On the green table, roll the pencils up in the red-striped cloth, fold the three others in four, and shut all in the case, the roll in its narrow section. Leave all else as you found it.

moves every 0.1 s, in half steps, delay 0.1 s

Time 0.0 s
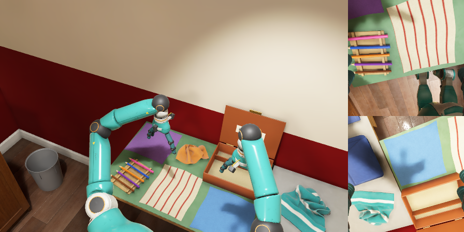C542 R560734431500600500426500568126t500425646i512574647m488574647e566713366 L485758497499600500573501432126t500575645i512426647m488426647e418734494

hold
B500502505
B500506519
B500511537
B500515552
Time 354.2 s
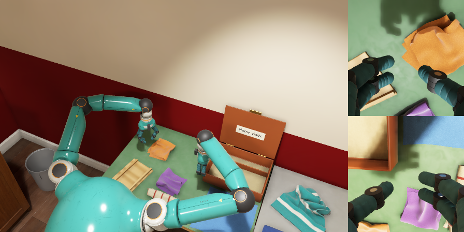C542 R532790490505599510466511407030t500475645i512523646m488523646e560742417 L463802545500600500591500541029t500524645i512478647m488477646e389734535

R452512546498492501500e487484563 L493502486500466500500
R452510546498492501500 L493498484500466500500
R454510547498492501500 L493498484498464500500
R454514547498490501500 L493500486498464500500
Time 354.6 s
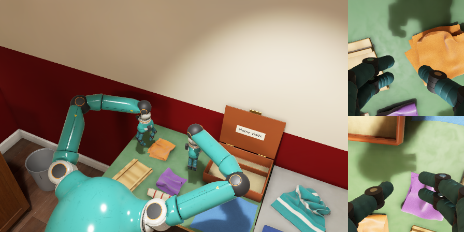C542 R521793500503600508472509405030t500475645i512523646m488523646e557739431 L461802542500600500577500564029t500524645i512478647m488477646e388731534

R454514547496490501500 L493502486500464500500
R452512546496492501500 L491500486500464500500
R452512546498492501500 L492500484500466500500
R452512546498490501500e470496559 L493500484500466500500
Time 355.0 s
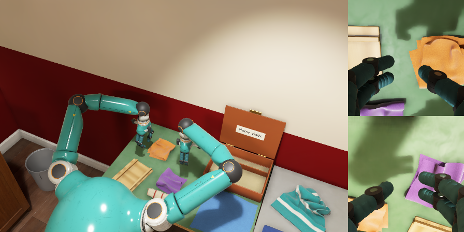C542 R511796510502600505478505403030t500475645i512523646m488523646e552739446 L459803539500600500557500582029t500524645i512478647m488477646e386729533

R454512547498490501500 L493500484498464500500
R454512547498492501500 L493500486498464500500
R452512546496492501500 L493500486500466500500
R454512545496492501500 L493500486500466500500
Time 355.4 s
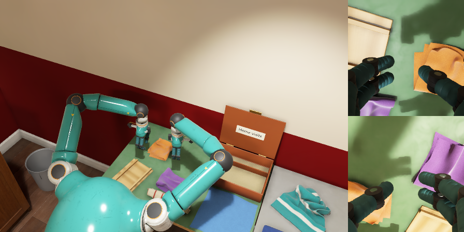C542 R501798521501600502485502401030t500475645i512523646m488523646e544740459 L458803536500600500534500594029t500524645i512478647m488477646e385727532

R457512541498492501500e462504549 L493500486500468500500e491502502
R462510538500492500500e464502541 L495500488500470500500
R470506530500494500500e473502528 L496502491500478500500
R481504518 L497500493500486500500
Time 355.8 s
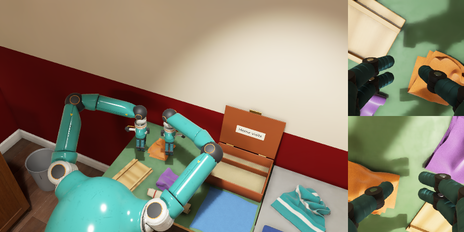C542 R492800529501600500490500400030t500475645i512523646m488523646e536741468 L457803533500600500513500599029t500524645i512478647m488477646e384727531

R492502508500498500500
L500500500500498500500
L500500500
hold
hold
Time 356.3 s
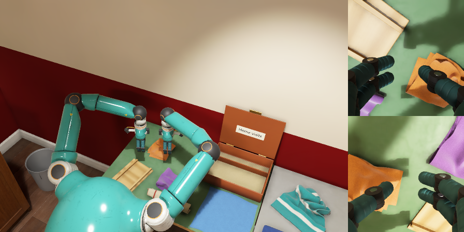C542 R491801530501600500491500400030t500475645i512523646m488523646e535741469 L457803533500600500509500600029t500524645i512478647m488477646e384726531

hold
B500499499
B499496497
B498492495
B496488492
B495483489
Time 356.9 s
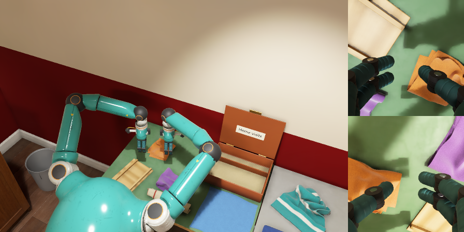C542 R494801528501600500490500401030t500475645i512523646m488523646e538741465 L460803531500600500511500599029t500524645i512478647m488477646e388726530

B495479486
B494476484
B493474481
B491471479
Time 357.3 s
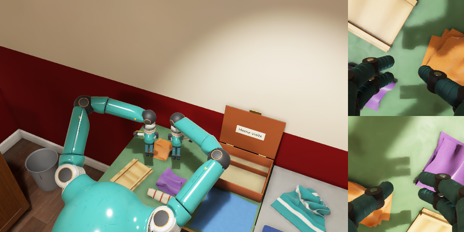C542 R507801518501600500486500401030t500475645i512523646m488523646e548741453 L472803523500600500515500599029t500524645i512478647m488477646e401726524

B491468478
B490466477
B490464475
B490463474
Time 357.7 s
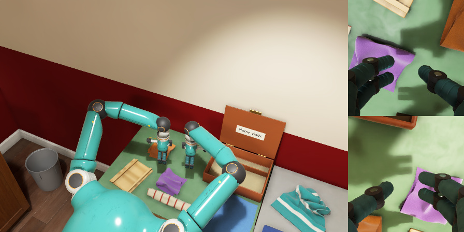C542 R525801502501600500479500402030t500475645i512523646m488523646e562741433 L491803509500600500522500598029t500524645i512478647m488477646e420726515

B489463474
B489463474
R498500500 B489463474
B490463475
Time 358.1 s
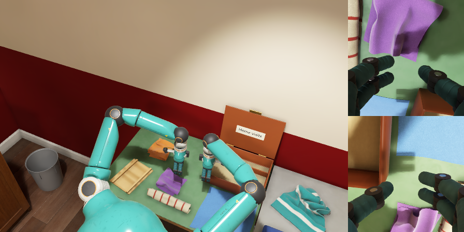C542 R544801482501600500471500404030t500475645i512523646m488523646e576741411 L510803491500600500530500596029t500524645i512478647m488477646e441726503

B490464476
B491466477
B491469478
B492471479
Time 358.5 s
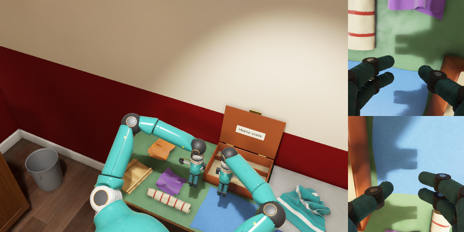C542 R560801462501600500464500407030t500475645i512523646m488523646e587741389 L528803474500600501536500593029t500524645i512478647m488477646e459726491

B493474482
B494477484
B495481487
B496485489
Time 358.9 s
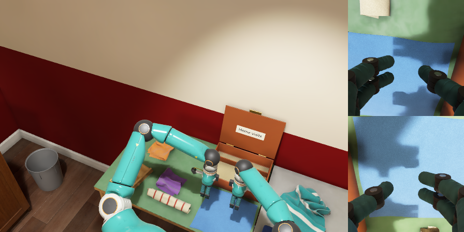C542 R571801447500600500459500409030t500475645i512523646m488523646e593741374 L539803461500600501541500591029t500524645i512478647m488477646e471726482

B497489492
B498493495
hold
hold
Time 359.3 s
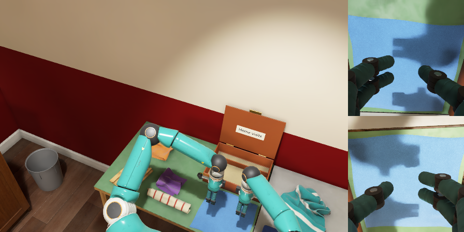C542 R575801441500600500457500410030t500475645i512523646m488523646e595741369 L544803455500600501543500590029t500524645i512478647m488477646e474726479

hold
hold
hold
R500514500 L500514500
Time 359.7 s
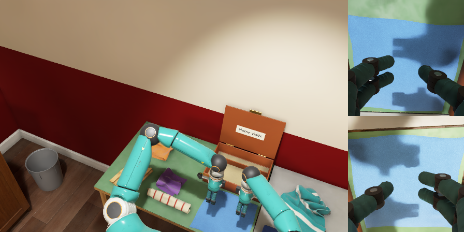C542 R575801441501600500457500410030t500475645i512523646m488523646e595741369 L543803456500600500543500590029t500524645i512478647m488477646e474726479

R500528500 L500528500
R498544500 L500544500
R498554500 L500554498
R500560500 L500560498
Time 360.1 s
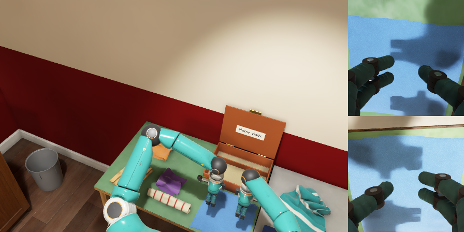C542 R575808441501600500457500410030t500475645i512523646m488523646e596746370 L543810456500600501543500590029t500524645i512478647m488477646e476730481

R500560500e505522503 L498560500
R498556500500500502500e503520507 L498556500500498500500
R498550500 L500550498
R500538500 L500538498
